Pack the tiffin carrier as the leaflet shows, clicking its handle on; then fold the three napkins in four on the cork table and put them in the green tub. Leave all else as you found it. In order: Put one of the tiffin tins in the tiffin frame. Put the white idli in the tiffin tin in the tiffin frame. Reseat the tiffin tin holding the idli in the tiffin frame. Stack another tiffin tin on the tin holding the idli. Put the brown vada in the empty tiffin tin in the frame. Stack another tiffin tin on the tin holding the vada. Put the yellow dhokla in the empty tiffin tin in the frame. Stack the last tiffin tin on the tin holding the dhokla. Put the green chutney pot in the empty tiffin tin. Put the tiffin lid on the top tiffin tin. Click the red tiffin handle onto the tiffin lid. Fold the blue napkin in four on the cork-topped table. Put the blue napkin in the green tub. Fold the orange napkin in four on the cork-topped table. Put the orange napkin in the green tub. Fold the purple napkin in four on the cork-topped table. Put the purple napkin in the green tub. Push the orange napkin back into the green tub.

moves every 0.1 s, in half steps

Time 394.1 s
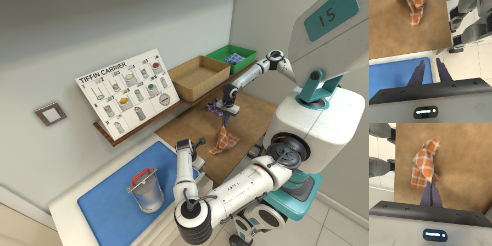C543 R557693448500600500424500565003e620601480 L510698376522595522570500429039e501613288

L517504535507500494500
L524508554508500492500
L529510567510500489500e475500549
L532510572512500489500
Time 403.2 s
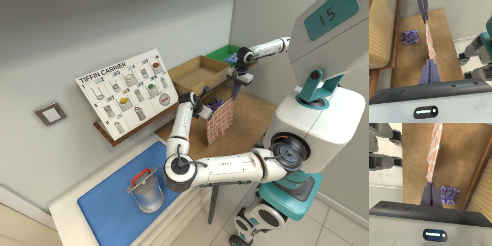C543 R567650461493600506430491571003e642581481 L528648422541576550570509429002e492603314

R489498521516500516500 L483498513516500516500
R487498522516500516500 L481498513517500518500
R487498522519502518500 L479498514517500518500
R487496522519502518500 L478500512517500518500
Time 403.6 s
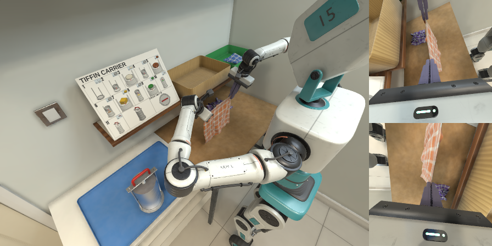C543 R564649466480596520433472568003e646580482 L524647426532573560567527431002e493604311

R489498521519500518500 L480500509517498520500
R491500521519500518500 L482502509517498520500e505498480
R492502518518502516500 L484504508517498518500
R492502516518502516500 L483504506517498518500
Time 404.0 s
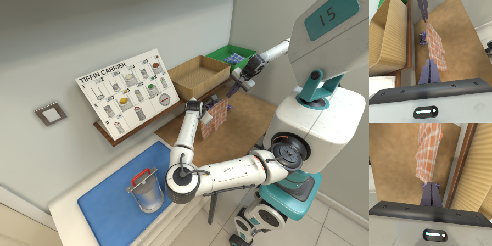C543 R561649469468589532438454563003e649580482 L521647428522567571562546437002e494604307

R493500514518500516500 L483504504515500517500
R495500514516500515500 L484502504512500516500
R499500513511502510500 L488502501509498512500
R502502510507502504500 L489504499506498509500
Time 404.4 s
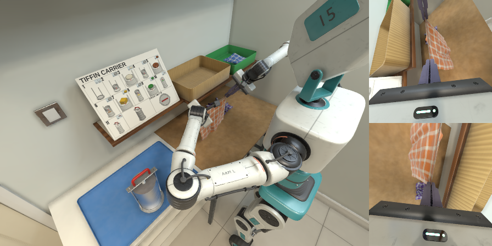C543 R560649471459582541443442558003e650581482 L520647430516562577557558442002e494606304

R504502507
R503500505502502500500
hold
hold
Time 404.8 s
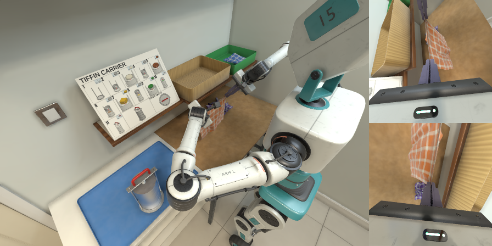C543 R559649471458581541443441557003e650581482 L519647430516561577556559442002e495606304

hold
hold
R506502507
hold
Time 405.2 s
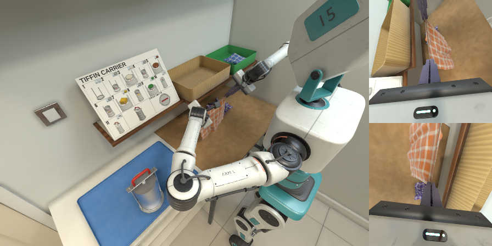C543 R559649471458581541443441557003e650581482 L519647430516561577556559442002e495606304

R505502505
hold
hold
hold
hold
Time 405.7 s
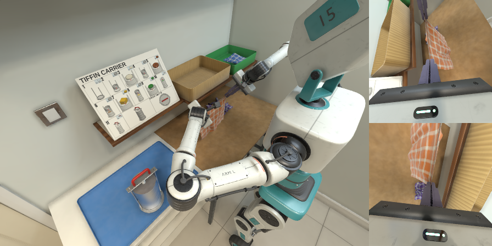C543 R559649471458581541443441557003e650581482 L519647430516561577556559442002e495606304

R503504505497502497500 L493502498496496499500
R503506505494502493500 L492506500493496496500
R502508508491502490500 L492508502489498490500
R500510506488502486500 L492510502484500487500
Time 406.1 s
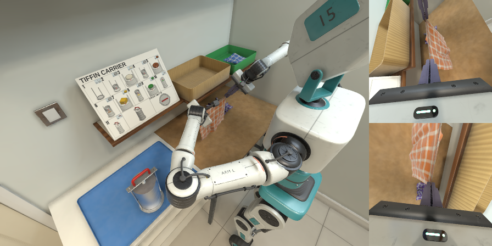C543 R559650471462584538441446560003e649582482 L519648430518564575559554440002e494606306

R497512505485500483500e487496497 L490512502482498486500
R497512505485500483500 L493514504482498486500
R499512504485502483500 L495512503484498485500
R500516502484500484500 L499514502484500484500
